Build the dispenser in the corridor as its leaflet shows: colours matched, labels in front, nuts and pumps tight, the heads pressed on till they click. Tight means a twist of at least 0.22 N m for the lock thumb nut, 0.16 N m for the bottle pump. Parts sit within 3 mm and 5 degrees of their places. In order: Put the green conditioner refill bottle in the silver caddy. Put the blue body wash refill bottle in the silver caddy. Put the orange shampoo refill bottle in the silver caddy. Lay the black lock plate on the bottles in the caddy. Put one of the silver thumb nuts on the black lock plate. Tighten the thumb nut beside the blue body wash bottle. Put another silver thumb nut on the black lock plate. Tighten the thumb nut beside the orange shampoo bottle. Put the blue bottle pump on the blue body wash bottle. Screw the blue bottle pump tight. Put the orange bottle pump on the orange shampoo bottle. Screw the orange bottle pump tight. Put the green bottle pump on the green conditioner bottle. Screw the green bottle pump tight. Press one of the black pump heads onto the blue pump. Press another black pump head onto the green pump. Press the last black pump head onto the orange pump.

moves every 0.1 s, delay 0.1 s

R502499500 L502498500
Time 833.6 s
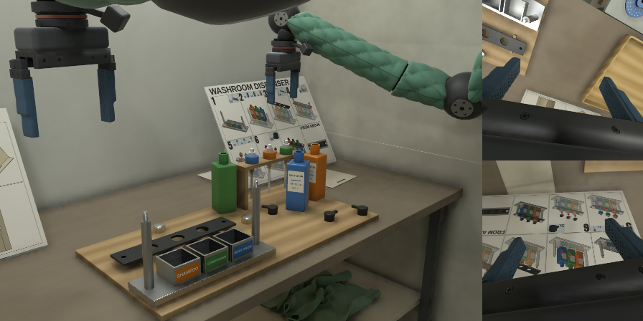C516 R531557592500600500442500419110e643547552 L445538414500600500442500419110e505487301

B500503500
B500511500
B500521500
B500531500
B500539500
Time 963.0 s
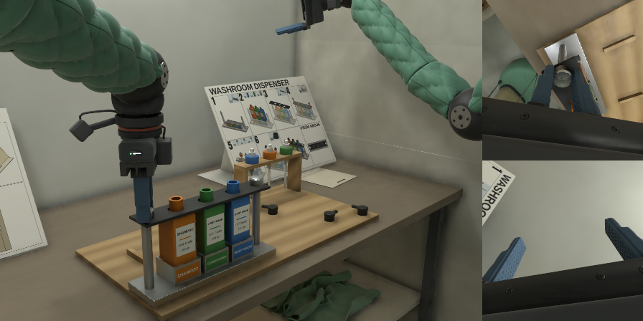C516 R524497600404525490481412457110e632550513 L465577428500600500493500600024e460479308

L502498500500506500500
L502498500500512500500
L502498500500516500500
L502498500500516501500
L502498500500512501500
hold
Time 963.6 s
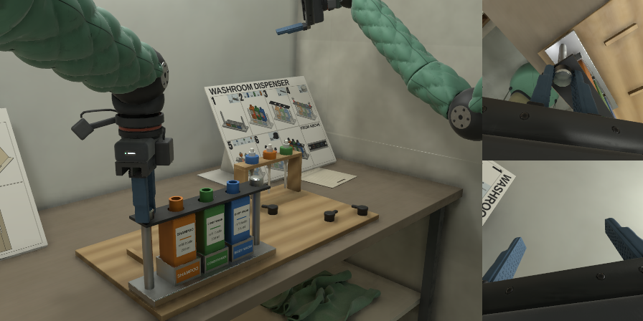C516 R524498600404525490481412457110e632550513 L466577428500600500510500599025e459479309

hold
L501498500500501500514
L501498500500501500511
hold
hold
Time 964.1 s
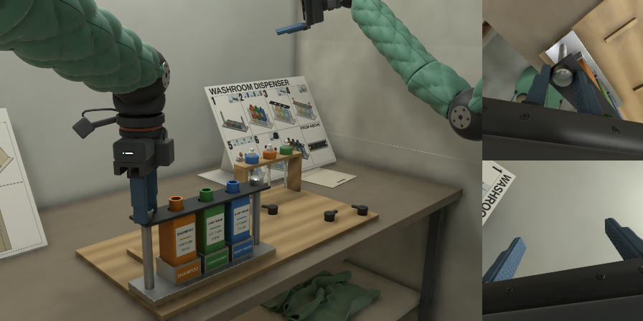C516 R524498600404525490481412457110e632550513 L466576428500600500515500599036e459478309

L501497500
L502487502500499500500
L505477507500497500500
L512476524500493500500
L519484541500490500500e490510542
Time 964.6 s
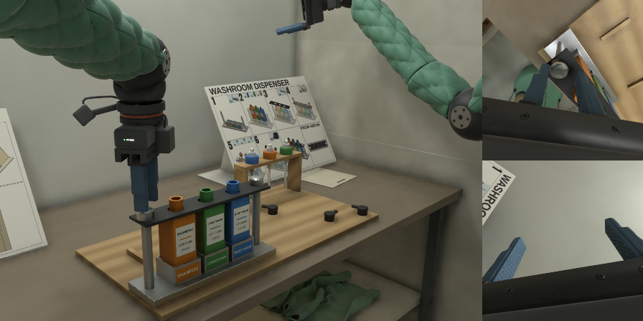C516 R524497600404525490481412457110e632550513 L466571430500600500513500599036e459477309

L524491553500488500500
L524495555500486500500
L525498554500485500500
L525497553500484500504
L525496552500483500500
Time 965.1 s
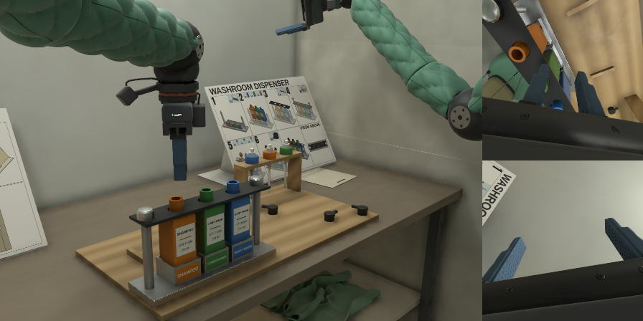C516 R523498600404525490481412457110e632550513 L477568457500600500489500599036e455485332

L525496553500482500503
L525497555501482501500e506517563
L525497555500482501503e508515562
L525497555500482500500e511515562
L525497555500482500500
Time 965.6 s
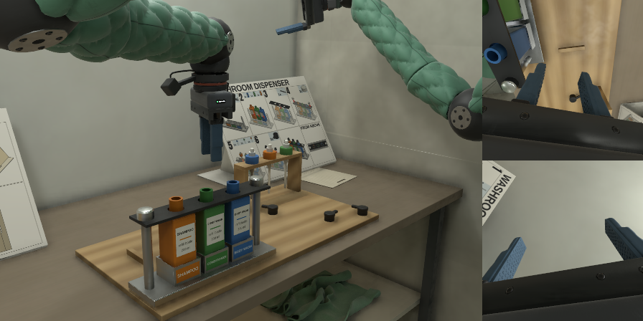C516 R524498600404525490481412457110e632551513 L489567485500600500458500591046e457493360

L524497554501483501500
L524496553501483501500
L524496553501484500500
L524497553501485500500
L524500552500487500500e526507558
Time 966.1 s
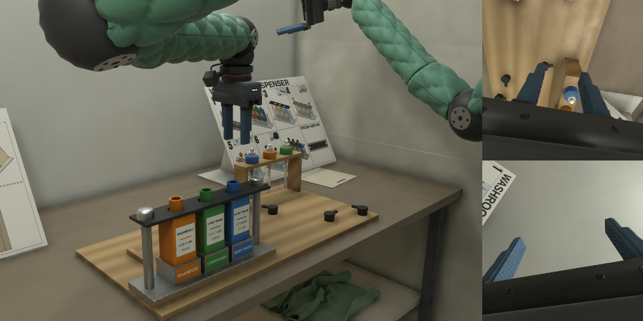C516 R524498600404525490481412457110e632551513 L501566513500600500433500574046e465500389

L522504549500488500500e527505555
L514512532501492501500
L507519514501495501500
L501515501
L500504498
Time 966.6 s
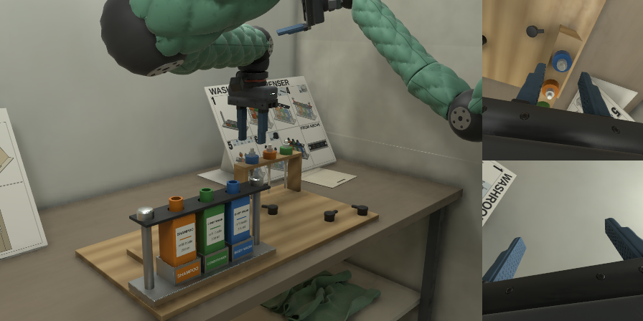C516 R524498600404525490481412457110e632551513 L509572531500600500422500562046e475504408

hold
hold
hold
hold
L499499499
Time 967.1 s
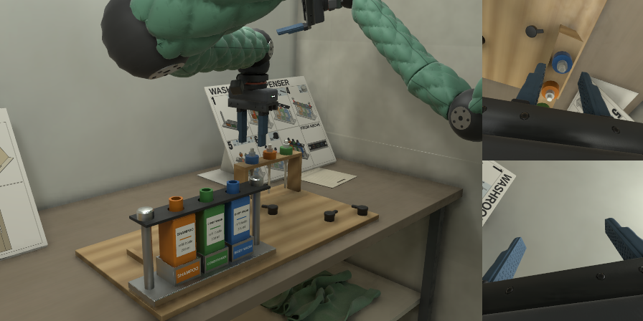C516 R524498600404525490481412457110e633551513 L509573531500600500422499563046e476505409

L498499498
hold
hold
hold
hold
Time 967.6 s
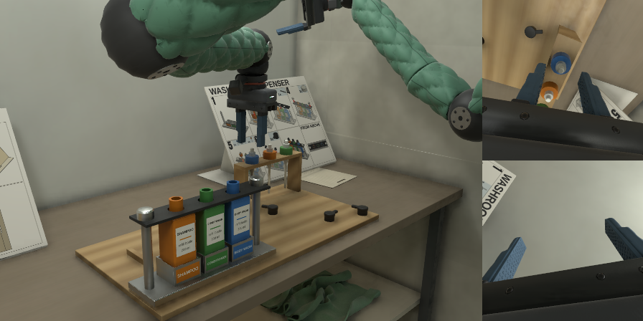C516 R524498600404525490481412457110e632551513 L508573531500600500422499563046e475505408

L502507498
L502515498
L502518497500500499500
L501516498
L500514498
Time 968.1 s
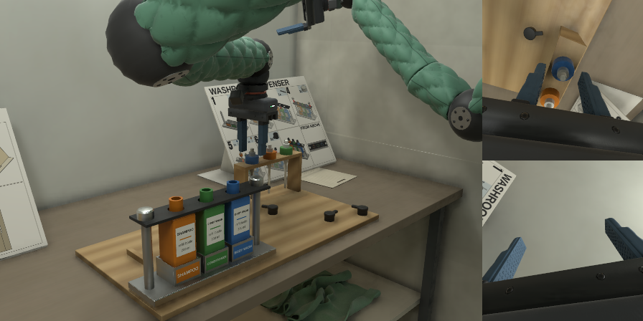C516 R524498600404525490481412457110e632551513 L509579530500600500422500563046e477507408

L500512498500500500460
L500506498500500500460
L501502498500500500460
L500499499500500500490
R500498498 L500497499500500500490
L500489499500500500490
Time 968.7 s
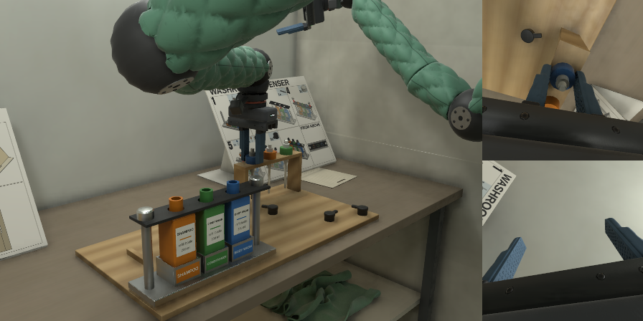C516 R524498600404525490481412457110e632551513 L509583530500600500422500563032e478510408

L500478498
L500464498
L500456498e493482506
L500450499500499500500e493479508
L500451496500495500500e493482505
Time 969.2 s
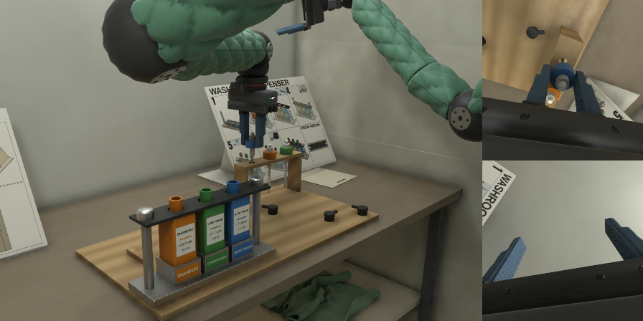C516 R524498600404525490481412457110e632551513 L509571530500600500422500563032e475505408

L498459483500480500500e492492492
L496467468500465500500e489501476
L494479459500457499500
L494487457500455499500
L494491459499455499500
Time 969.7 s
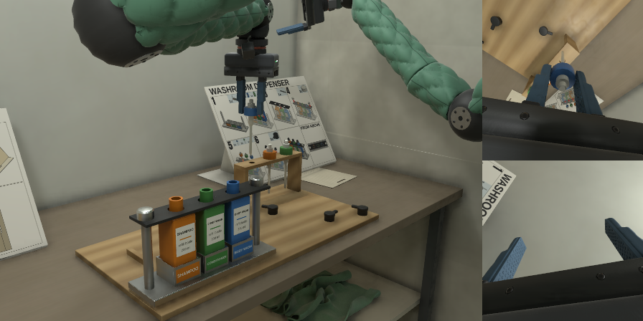C516 R524498600404525490481412457110e632551513 L507552520500600501403500525032e469501398

L495492462499455500500
L495492463499454500500e498513472
L496493465500455500500e499512472
L495493465500455500500
L496492466500455500500
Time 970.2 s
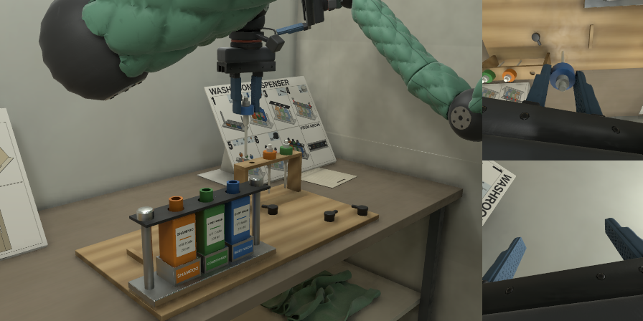C516 R524498600404525490481412457110e632551513 L505549501500600501415500447032e467508380

L495492465499454500500
L496492464500454500500e497503473
L496492465500455500500e492493472
L495491464500455500500e494496471
L495491462500454499500e493492468
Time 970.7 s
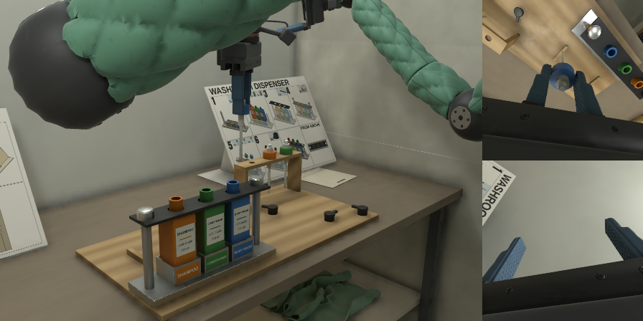C516 R524498600404525490481412457110e632551513 L502545484499600501478501402032e466511364

L495491460500454499500e493490466
L494492456500454500500e496492461
L496498456499458500500
L497507468499468500500
L499516483500480500500
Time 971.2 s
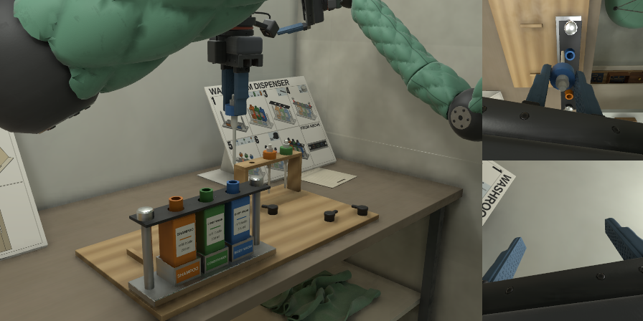C516 R524497600404525490481412457110e632551513 L499542463500600501554501416032e464509343

L500514496500491500500
L501505500
hold
hold
hold
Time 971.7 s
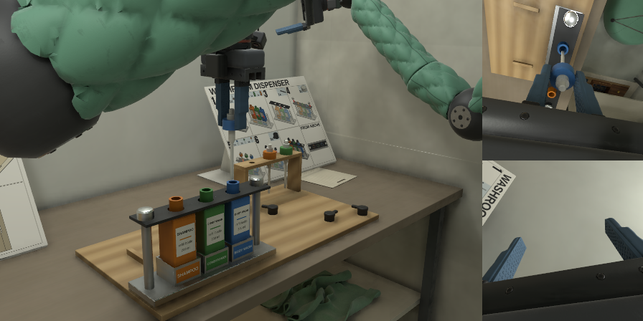C516 R524498600404525490481412457110e632550513 L498547459500600500569500428032e466511338

hold
L502498500
L502498500
L502498500
L502498500
hold
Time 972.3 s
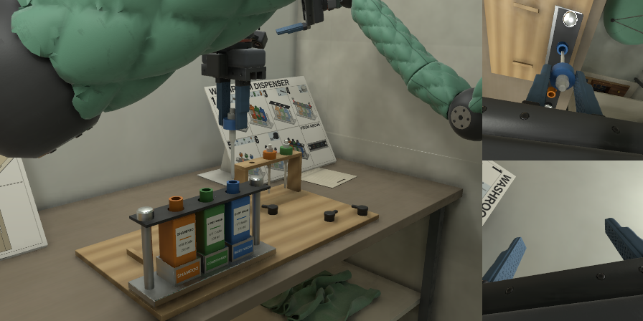C516 R524498600404525490481412457110e632550513 L499547459500600500569500428032e466511338

hold
L501506500
L501516501
L502528501
L502536500
L501542499e508513499
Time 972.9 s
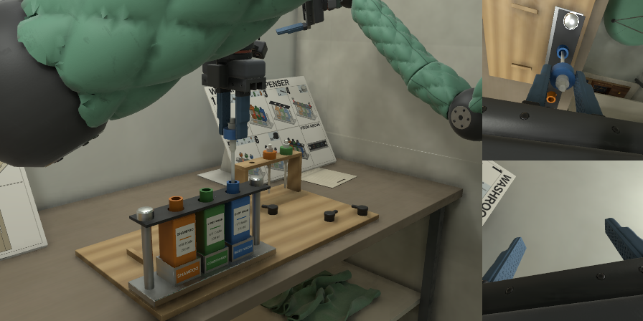C516 R524497600404525490481412457110e632550513 L499553459500600500569500428032e467514338

L501539499500500500500e507511500
L501530500
L502519500
L501512500
L501508499500504500500
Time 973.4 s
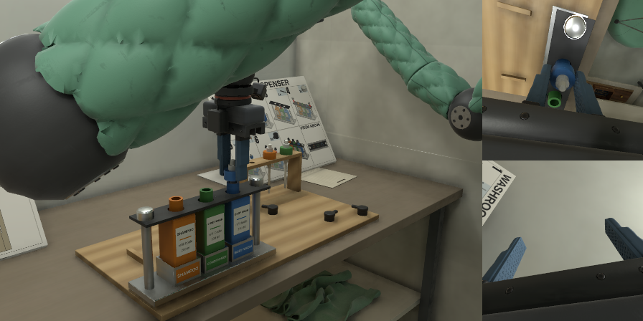C516 R524498600404525490481412457110e632550513 L499571459500600500569500428032e471519336

L501504499500522500500
L501500500500542500500e490486508
L501500500500553500500
L501500500500552500500
L501500500500540500500e491487508
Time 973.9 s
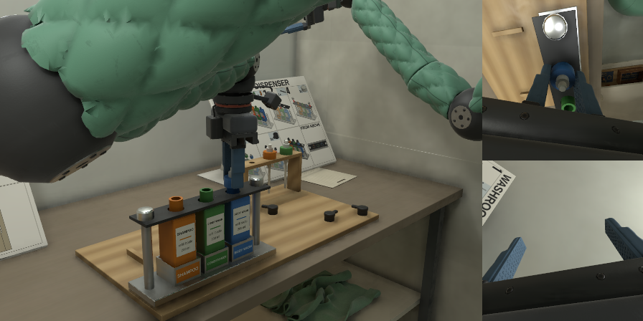C516 R524497600404525490481412457110e632550513 L499573459500600500527500404032e468515337

L501500500500528500500
L501499500500520500500
L501499499500519500500
L501498500500497500500
hold
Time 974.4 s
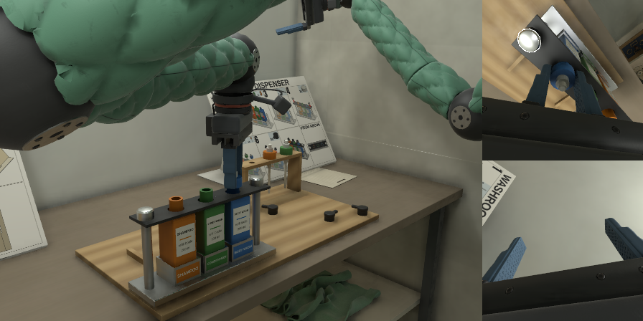C516 R524498600404525490481412457110e632551513 L499573459500600500475500403032e465509338

hold
hold
hold
L502499499500523500500
L502499500500546500500e491486508
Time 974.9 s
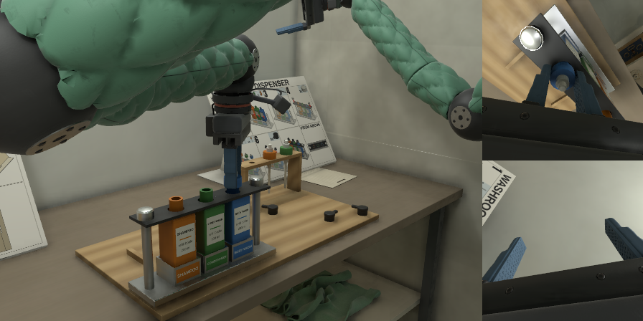C516 R524497600404525490481412457110e632551513 L499573459500600500482500402032e466511338

L501499500500558500500
L501499500500557500500
L501500500500558500500e491483509
L501499500500559500500
L501499500500560500500
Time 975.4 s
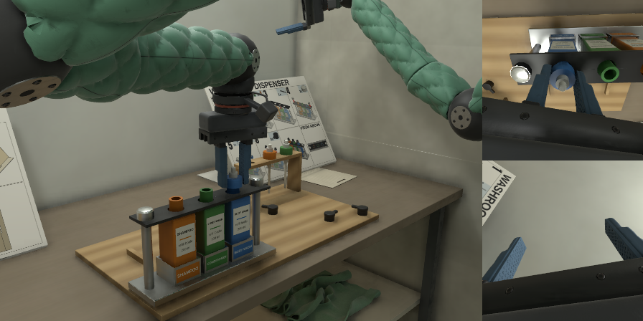C516 R524497600404525490481412457110e632551513 L499574459500600500407500462032e461502340

L501499500501560500500
L501499500501559499500e493485510
L502499500500558500500
L502499500500558500500
L502499500501559500500
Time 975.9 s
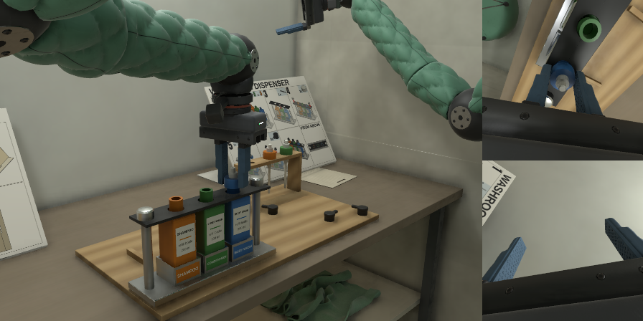C516 R524498600404525490481412457110e632551513 L499574459500600500421501561032e457494342

L501500500500558499500e494485511
L501499500500560500500
L502499500501559500500
L502499500501559500500
L501499500500559499500e495485512
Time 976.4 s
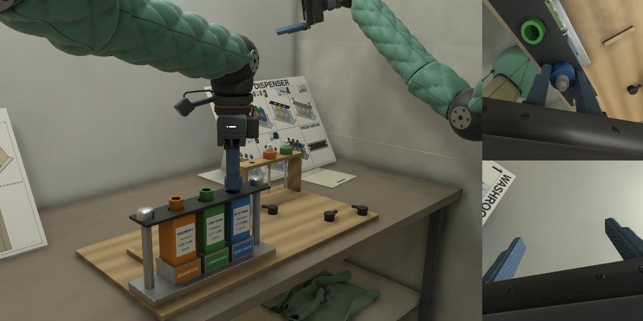C516 R524498600404525490481412457110e632551513 L499574459500600499523500597032e454485346

L501499500500558499500
L502499500501558499500
L502499500501560500500
L502499500501559500500e496485513
L502499500500554499500
